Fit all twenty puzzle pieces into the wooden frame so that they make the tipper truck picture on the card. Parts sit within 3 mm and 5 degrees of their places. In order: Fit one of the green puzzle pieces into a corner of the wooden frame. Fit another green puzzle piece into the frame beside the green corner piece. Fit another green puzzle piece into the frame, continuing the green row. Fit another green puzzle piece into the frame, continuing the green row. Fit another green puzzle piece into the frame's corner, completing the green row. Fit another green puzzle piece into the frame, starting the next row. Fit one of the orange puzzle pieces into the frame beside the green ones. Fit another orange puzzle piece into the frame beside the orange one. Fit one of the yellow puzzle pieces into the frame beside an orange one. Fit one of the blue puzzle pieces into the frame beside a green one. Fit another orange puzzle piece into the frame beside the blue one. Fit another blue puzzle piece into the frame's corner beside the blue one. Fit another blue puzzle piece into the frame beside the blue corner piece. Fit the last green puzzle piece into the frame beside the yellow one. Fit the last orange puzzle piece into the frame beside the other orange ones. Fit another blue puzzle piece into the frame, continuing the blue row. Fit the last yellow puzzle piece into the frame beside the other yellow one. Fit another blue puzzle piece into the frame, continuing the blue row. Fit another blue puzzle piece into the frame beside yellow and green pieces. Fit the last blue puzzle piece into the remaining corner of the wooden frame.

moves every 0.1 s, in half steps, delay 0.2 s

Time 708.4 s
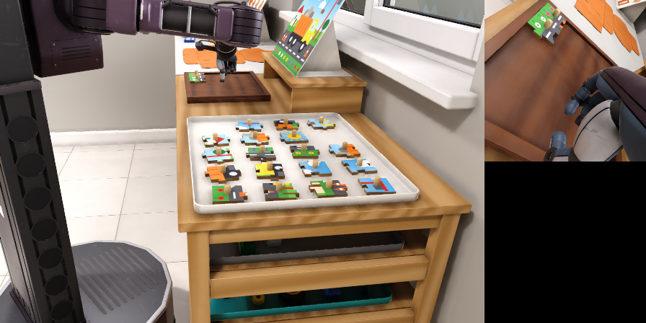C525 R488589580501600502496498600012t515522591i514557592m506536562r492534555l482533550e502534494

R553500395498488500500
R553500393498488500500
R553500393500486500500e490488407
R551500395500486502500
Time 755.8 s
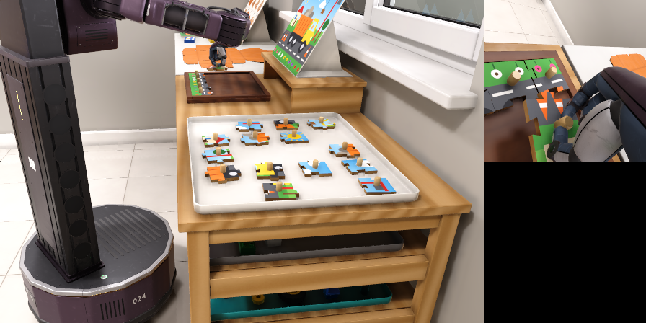C525 R479589636499600499430500572003t515527590i515547592m506537554r491535549l482535544e491544555

R489524523500486498500
R496518508
hold
R498500500
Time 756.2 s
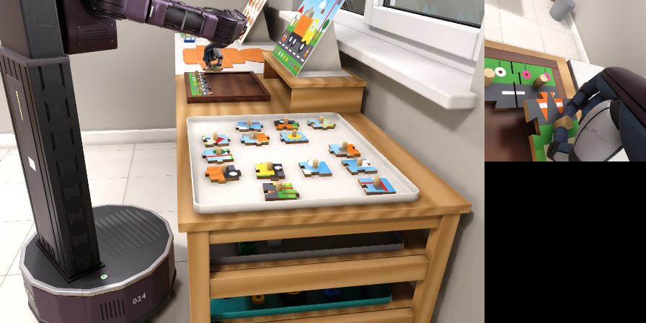C525 R475593646499600500417500555003t515527590i515547592m506537554r491535549l482535544e485546571

hold
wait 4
R496498498
hold
hold
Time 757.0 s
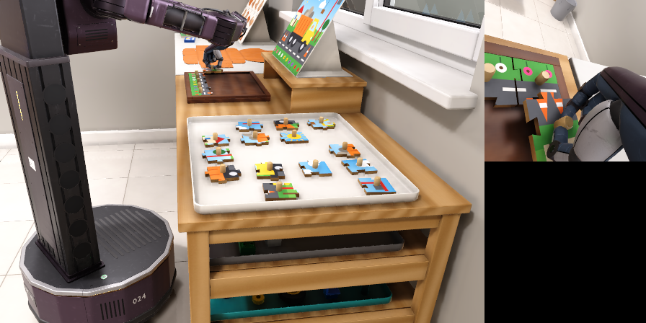C525 R475594646500600500417500555003t515527590i515547592m506537554r491535549l482535544e485546571

hold
R498506502502504502500
R498512504502506502500
R498514502502504502500
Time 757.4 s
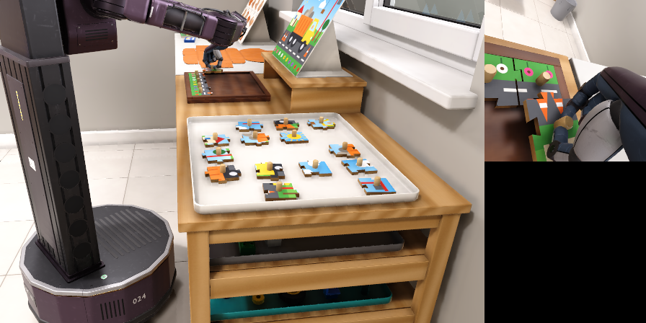C525 R475594646500600500417500555003t515527590i515547592m506537554r491535549l482535544e485546571

R496512502
R496510500
R498510500
R498506500
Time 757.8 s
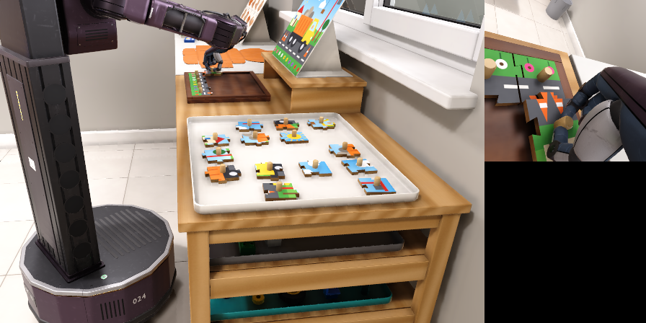C525 R475597646498600501418498557003t515527590i515547592m506537554r491535549l482535544e485548570

hold
hold
R496502500
R496506500t500503499i500497499
R496506500t500501500i500499500
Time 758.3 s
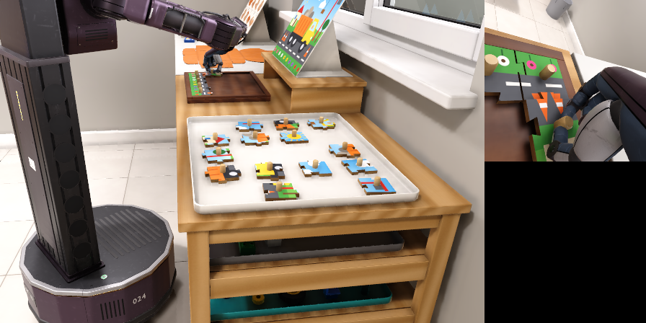C525 R475598646498600501418498557003t515527590i515547592m506537554r491535549l482535544e484549570

Rt500499500i500501500
Rt500497500i500503500
Rt500495500i499505500
Rt500493501i499509499m500499504r500500502l500499502
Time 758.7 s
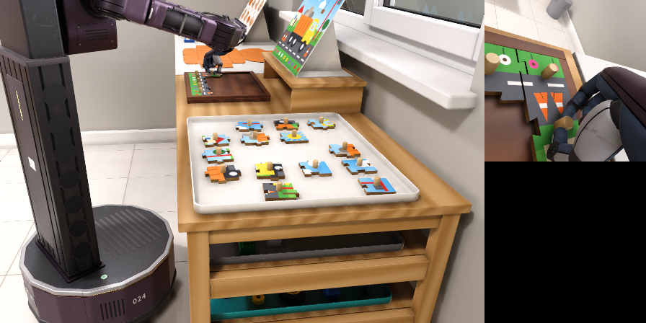C525 R474599646498600501418498557004t515526591i515548592m506537554r491535549l482535544e484549570

Rt500498500i499507500m500500505l500499503
Rm500500505r500499505l500500503
Ri500501500m500500505l500500502
Rr500499504
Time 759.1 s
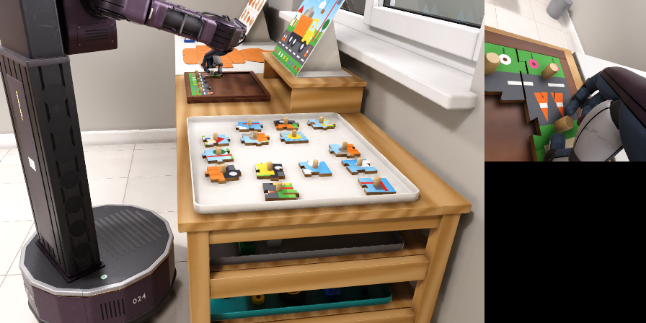C525 R474599646498600501418498557013t515521591i514557592m506537558r491535551l482534546e484549570

R498496502r500500502l500500501
R498480500
R496462496l501500501
R494452470500506498500e527476458
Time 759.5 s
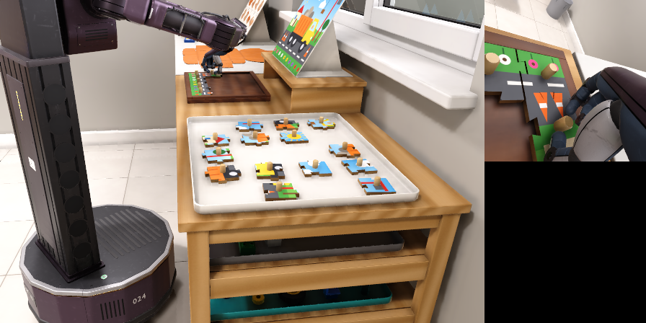C525 R474599646498600501418498557012t515522591i514557591m506536562r491534555l481534548e484549570

R488454439500512498500e539474422
R486470407500520500500
R485484387500526502500l500499501
R490494379498532502500
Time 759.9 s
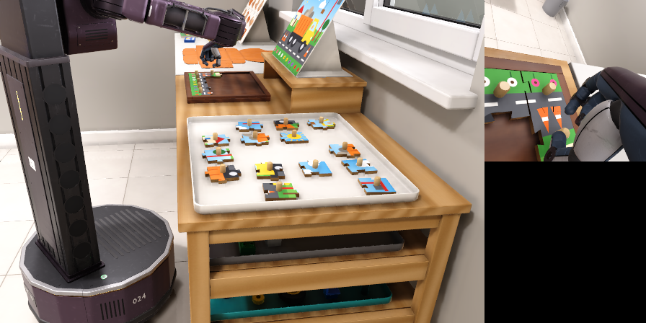C525 R473590638500600502421499562012t515522591i514557591m506536562r491534555l482534549e489545562

R494498379498534502500
R500500378498536500500
R506500378500538500500
R512500378500542502500
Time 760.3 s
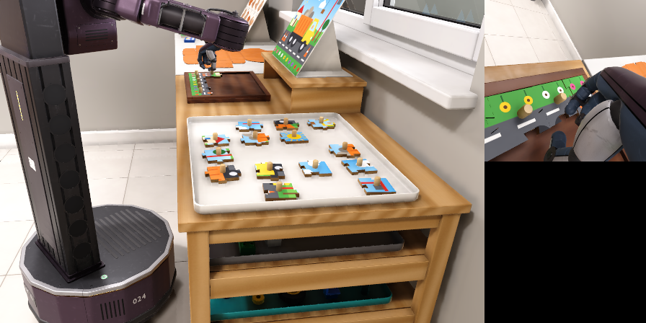C525 R472589614500600501437499577012t515522591i514557591m506536562r491534555l482533550e494543535

R519498381500544502500
R525500383498546500500
R533500384498548500500
R541500388498550500500
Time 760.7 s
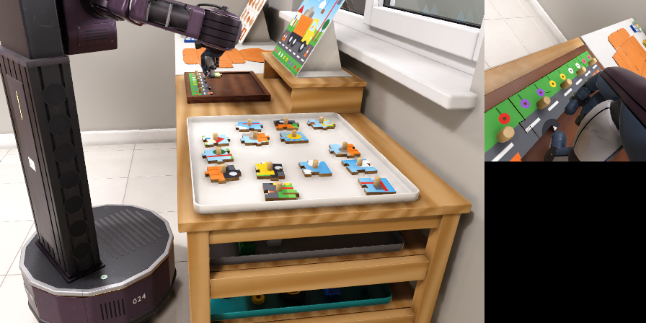C525 R476588590500600502462498593012t515522591i514557591m506536562r491534555l482533550e488537507

R547500393498554502500
R555500395498556500500
R561500398498558500500e432448440
R568500402500560500500
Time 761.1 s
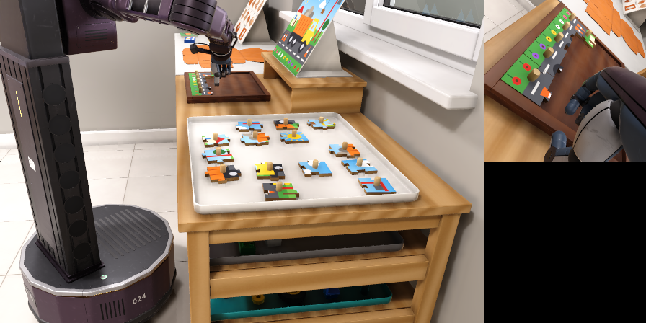C525 R484589567500600501498499600012t515522591i514557591m506536562r491534555l482533550e475525485

R576498407500562500500
R580498413498560500500
R583500415498562500500
R587500419498564500500
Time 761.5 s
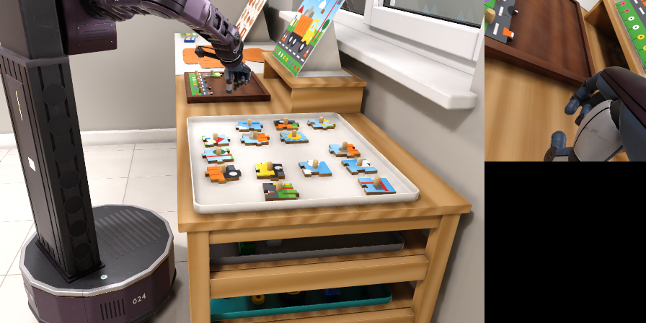C525 R499588548500600501539499592012t515522591i514557591m506536562r491534555l482533550e463515475

R591500424498564500500
R592504432498562500500
R590510442498558498500
R579516453498550498500
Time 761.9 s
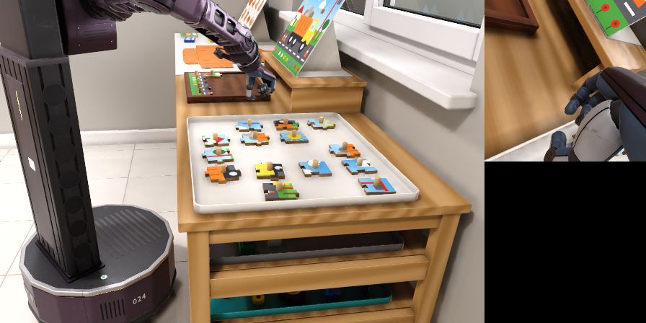C525 R517588531500600500575500567012t515522591i514557591m506536562r491534555l482533550e459513473

R564520464500540498500
R544524477498526500500
R525526488498516500500
R510518497
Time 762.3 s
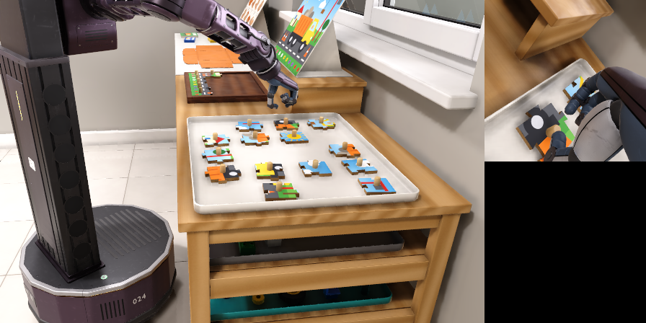C525 R531592522500600501592499539012t515522591i514557591m506536562r491534555l482533550e463516475

hold
hold
hold
hold
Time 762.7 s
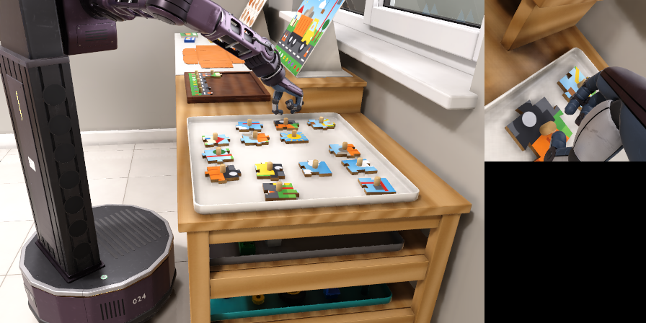C525 R534595520500600500594500535012t515522591i514557591m506536562r491534555l482533550e465518476

R500500504
R500500506500502500500
hold
hold
hold
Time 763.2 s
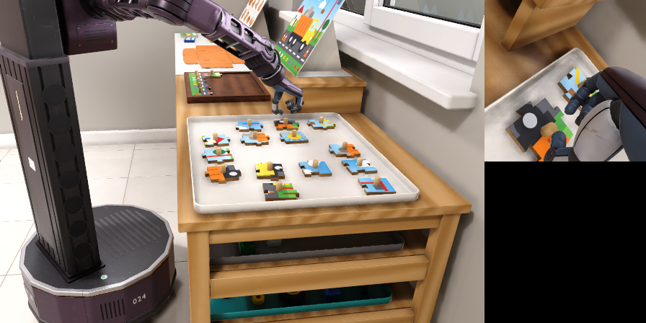C525 R534595521500600500594500534012t515522591i514557591m506536562r491534555l482533550e466518476

R502510502
R502520502t500502500i500499500
R502528500t500503499i500497499
R500530500t500504500i500496500
R498522502t500504500i501495500
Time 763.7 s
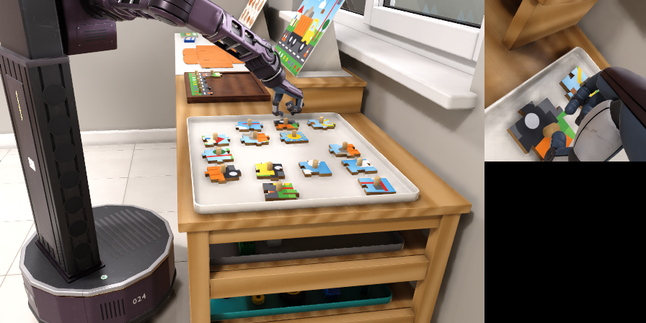C525 R534597521500600500594500534012t515522591i514557591m506536562r491534555l482533550e467519477

R498512502
Ri501495500
Rt500502500i500496500
Rt500502500i500495500
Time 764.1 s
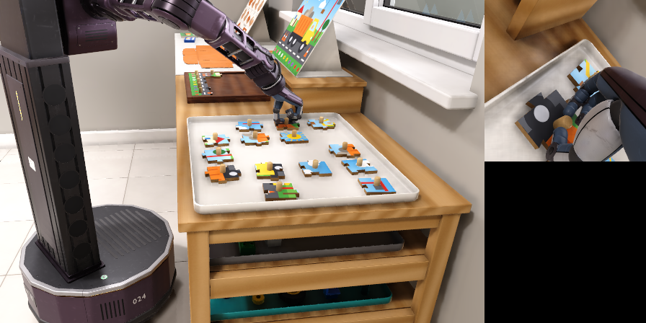C525 R534602521500600500594500534005t515527590i515552591m506536562r491534555l482533550e468521478

Rt500499499i500499499
Rt500502498i501497498m500500498r500500499l501500499
R500492502m500500497r500500497l501500498
R498474502t500504499i500496499
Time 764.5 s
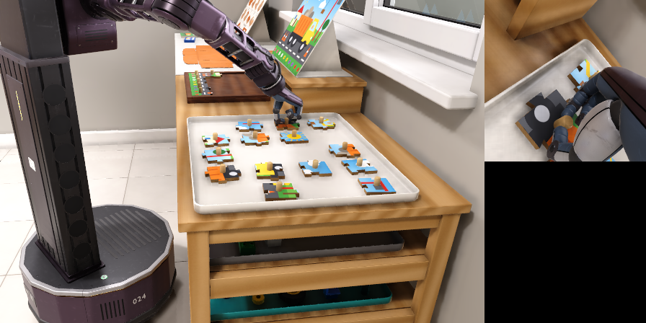C525 R534602521500600500594500534003t515527591i515549592m506536562r491534555l482533550e468521478

R491454509500496500500i500496499m500500497l500500498
R481440521500490500500t501504499m500500497r500500498l500500498e477488483
R465444544500478500500t501505498i501496498r500500498
R446462567500468500500m500500497r500500498l500501498
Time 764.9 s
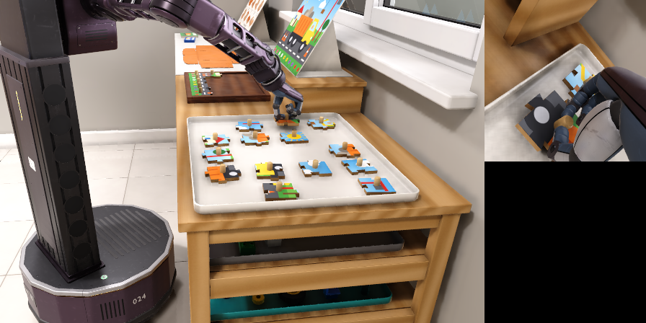C525 R534597521500600500594500535002t514527590i515548592m506536559r491534553l482533547e467519477

R435482584500460500500r500500498
R432494590500458500500
R434500594500458500500
R434500594500458502500
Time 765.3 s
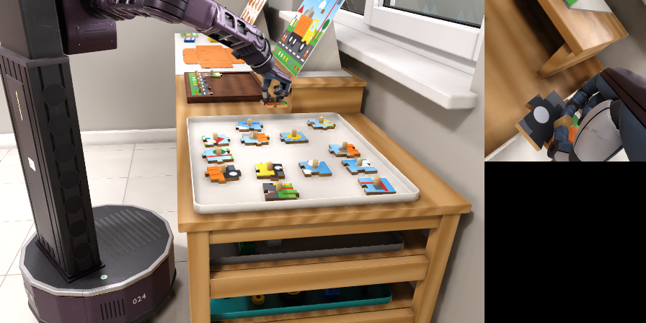C525 R524589533501600500585500553002t515528590i516548592m506536555r492534550l482534545e464517475

R436500596500456502500t500504499m500501499r500501499l500501499
R438500596500456502500
R440502598500458500500
R444500601500458500500
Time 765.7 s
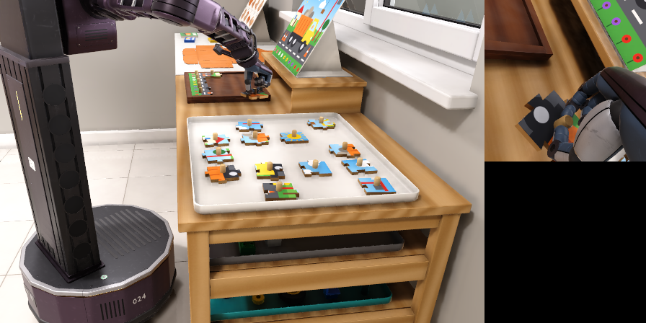C525 R511589551500600499566500575002t515528590i516548592m506537554r492534549l482534545e468520478

R446500601500458500500
R448500601502456500500
R450500601502456500500
R451500603500456500500e549536579
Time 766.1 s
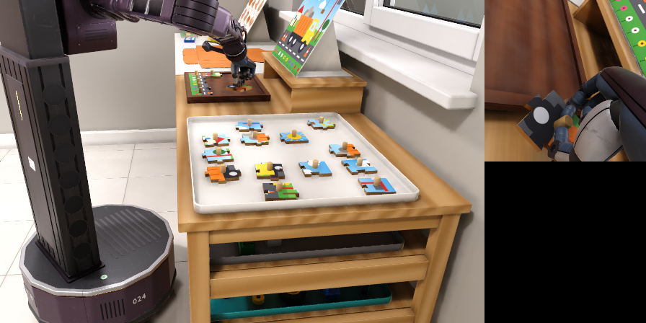C525 R500589571501600499540501592002t514528590i516548592m506537554r492535549l482535544e478527487

R453500605500458500500e548528591
R457500606500458500500e544524597
R459498606500458500500e536528600
R459498608500458500500e529526608
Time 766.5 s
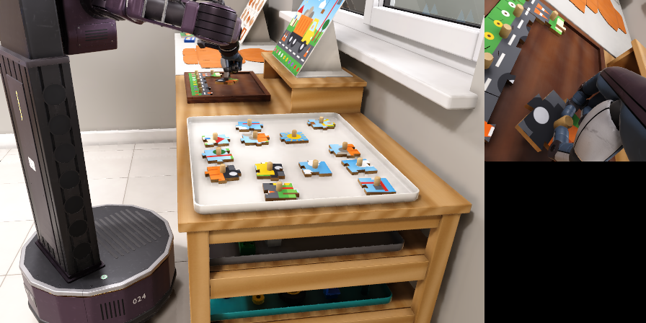C525 R490589592501600500511500599002t514528590i516548592m506537554r492535549l482535544e487534503

R463500606500458500500
R468500600502460500500
R472504588502466500500
R475510575502472500500
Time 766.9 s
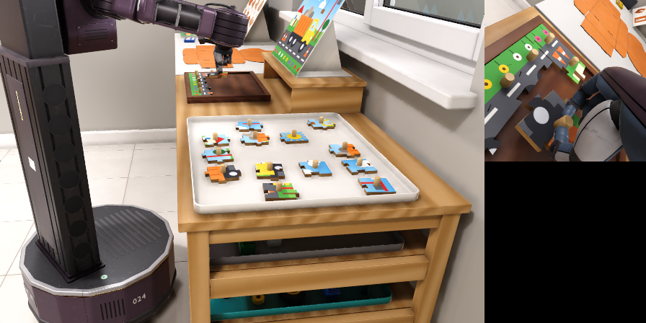C525 R482589613501600499481501598002t514528590i516548592m506537554r492535549l482535544e494539526

R482516557500478500500
R490522533500488500500
R495520514
hold
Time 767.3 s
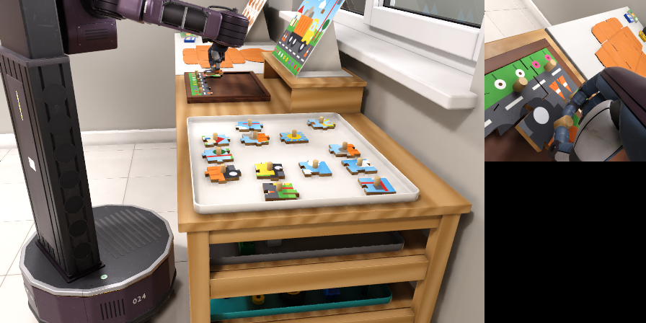C525 R478591629500600500461500592002t514528590i516548592m506537554r492535549l482535544e494542543

R498502500502500498500
hold
hold
hold
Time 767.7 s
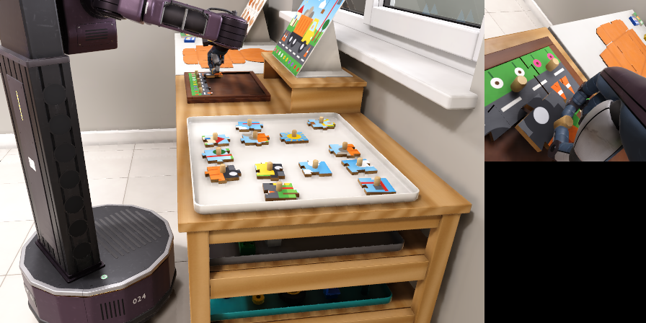C525 R477594631500600500459500591002t514528590i516548592m506537554r492535549l482535544e493544545

hold
hold
R496498498
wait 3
R500502502502506504500
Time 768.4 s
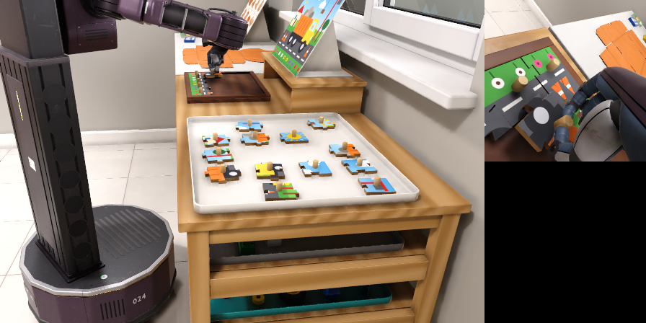C525 R477594630501600500459500591002t514528590i516548592m506537554r492535549l482535544e493544544

R502506504503512508500t502504499r500501499
R502508502504510506500
R500508500
R498506500
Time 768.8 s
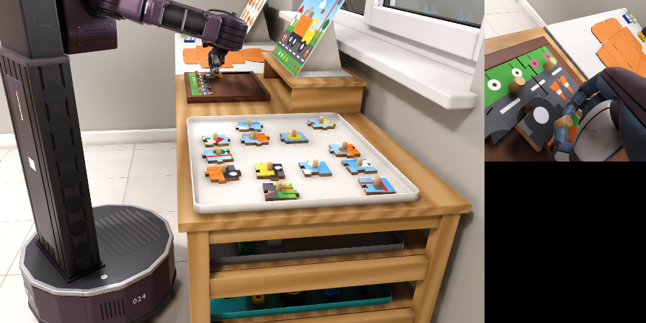C525 R477595631497600502464497593002t515528591i516548592m506537554r492535548l482535544e493545544

R498506500
R498508500
R498510500
hold
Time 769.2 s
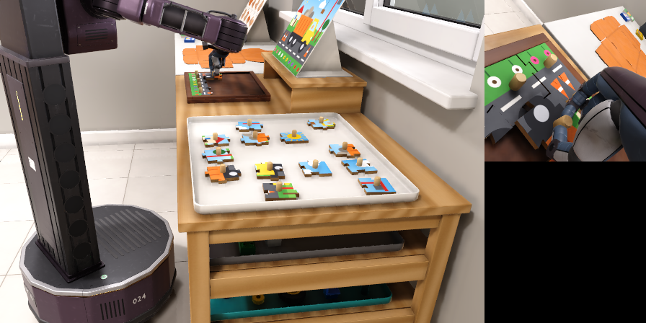C525 R478597631497600502464497593002t516528591i516548592m506537554r492536548l482535544e493546543

hold
hold
R498498500
R498494500
R498490500
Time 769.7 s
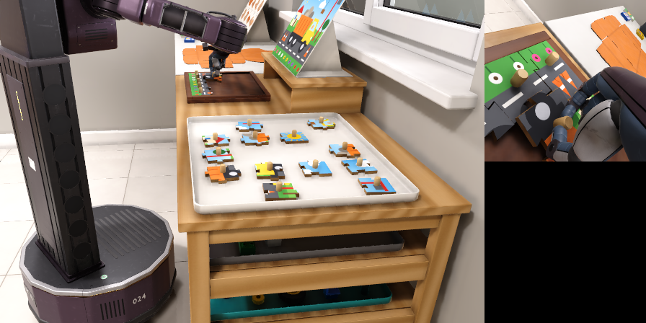C525 R478597631497600503464496593003t516527591i516548591m506537554r492536548l482535544e493546543

R500490500
R500492500
hold
hold
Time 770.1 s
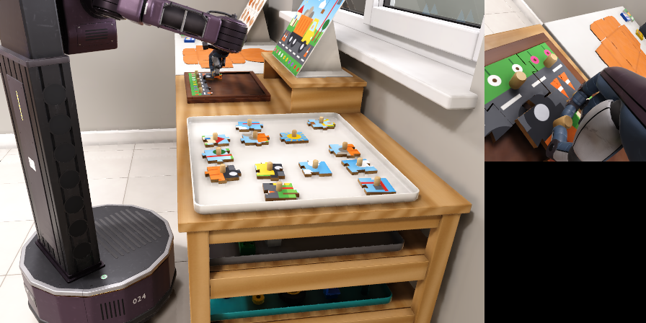C525 R478596631497600503464497593003t516527591i516548591m506537554r492536548l482535544e493546543

Rt499505498
hold
R496500502498494496500
R494502504495484490500
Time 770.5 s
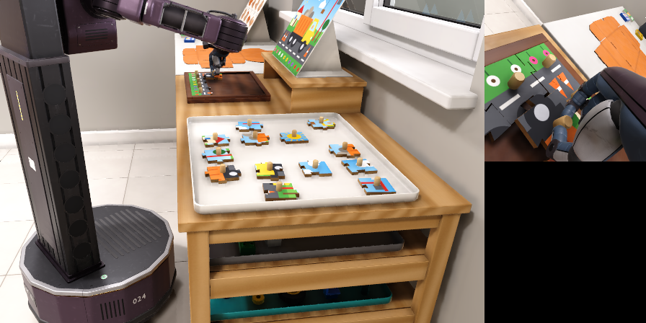C525 R478596631497600502464497593003t516527591i516548591m506537554r492536548l482535544e493546543

R494506504495482488500
R496510504
R498508502498498498500
hold
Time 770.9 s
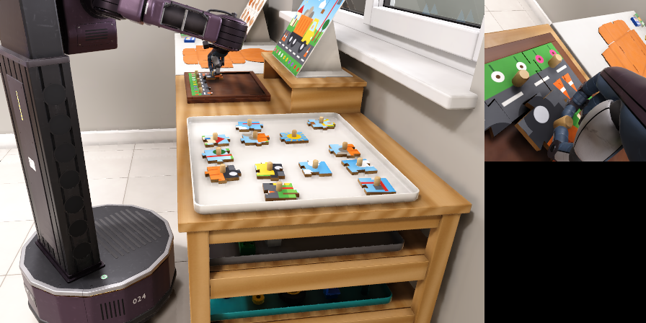C525 R477596631502600500457501590002t514528591i516548592m506537554r492536548l482535544e493545546

R498504500
hold
hold
R496498500
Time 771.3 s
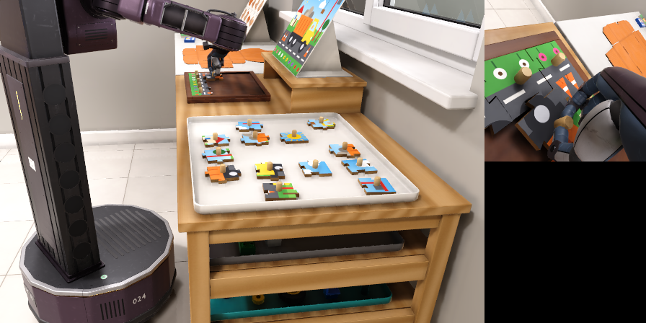C525 R478597631503600499456502590003t514527591i516548591m506537554r492536548l482535544e493545546

R496494502
R498492502e504488502
R498492502
R498494500
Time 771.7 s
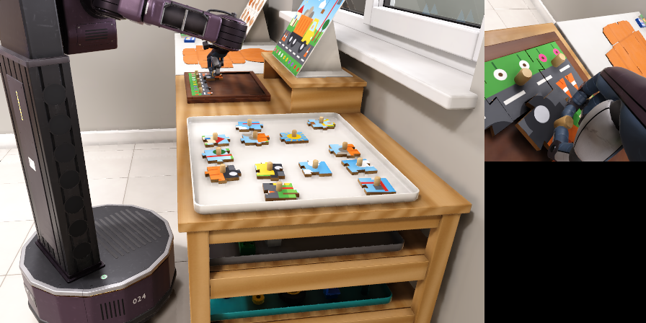C525 R477597631503600499456502590003t514528591i516548592m506537554r492536548l482535544e493545546

hold
hold
hold
R500502498502510502500
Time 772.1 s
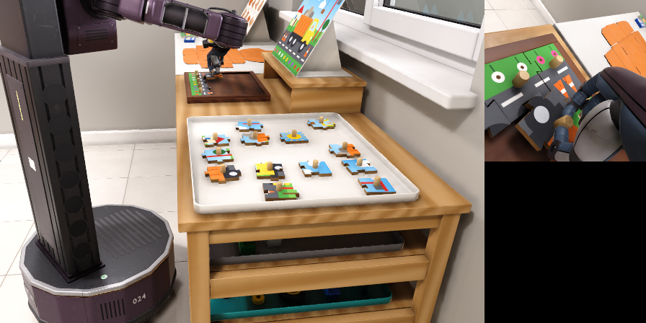C525 R477596632503600499456502590002t514528591i516548592m506537554r492536548l482535544e493544547

R500504496504518504500
R500508496504516502500
R498508500
R498506500t502504498
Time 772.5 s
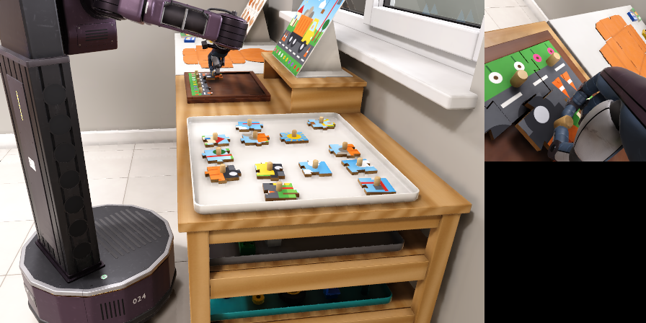C525 R478596631501600501463500593002t514528591i516548592m506537554r492536548l482535544e493544545

hold
hold
hold
hold
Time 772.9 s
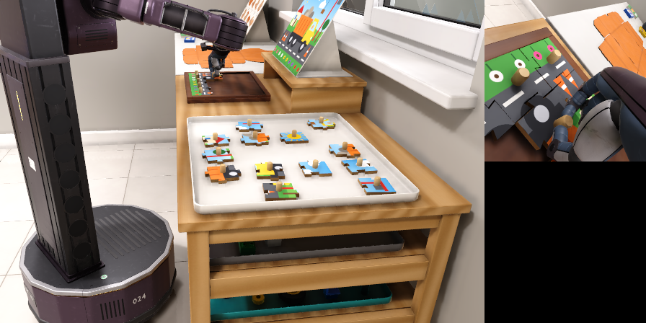C525 R478598631501600501464499593002t515528590i516548592m506537554r492536548l482535544e493545544

R498504502500498500500
R498508502500496500500t500503499i500497499
Rt500501500i500499500
R496502502t500499500i500501500
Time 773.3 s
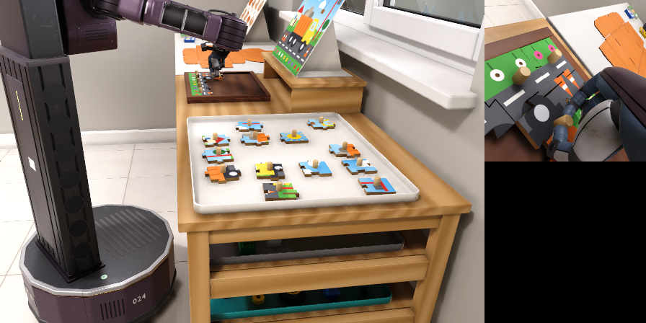C525 R478598631501600501463499593002t516528590i516548592m506537554r492536548l482535544e493545544

Rt500497500i500503500
Rt500495500i500505500
Rt499493501i499508499m500499504r500500502l500500501
R498500500t499497500i499506500m500500505r500500503l501498504
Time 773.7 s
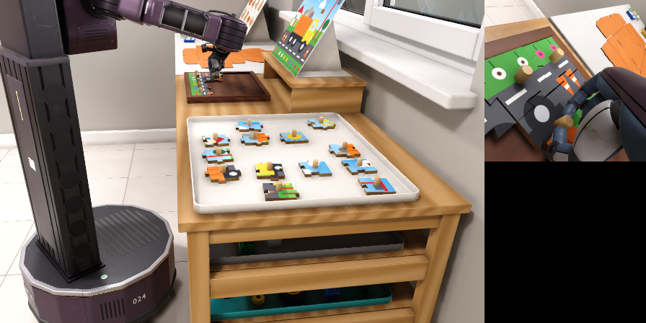C525 R478599631501600501463499593006t515526591i515550592m506537554r492536548l482535544e493546545

Ri499503500m500500505r500499504l500499503
Rm499500505r500500503
Rl500500501
R498496500r500500502l500500501
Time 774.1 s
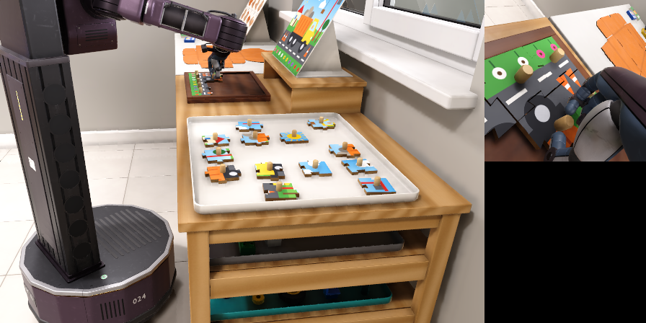C525 R477599631501600501463499593013t514522591i514557592m506537559r492535552l482534547e493546545

R498480500m500500501l500500501
R500462496500502500500l500500501
R508452474498514500500r500499502l501499502
R519454447498528500500r500499501l501500501
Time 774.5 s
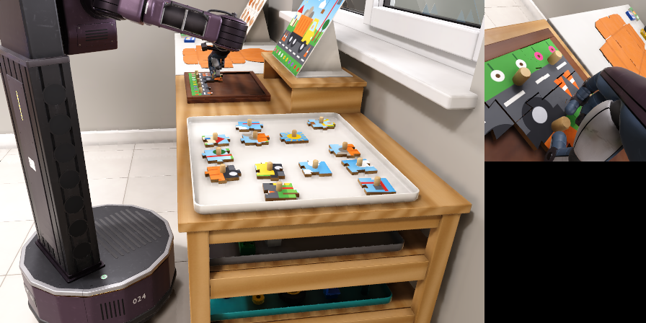C525 R477597631501600501463499593012t514522591i514557592m505536562r492535554l481534548e493545545

R529468420500542500500
R534482402500550500500r500500501l500500501
R535494392500556500500
R533498390498558500500
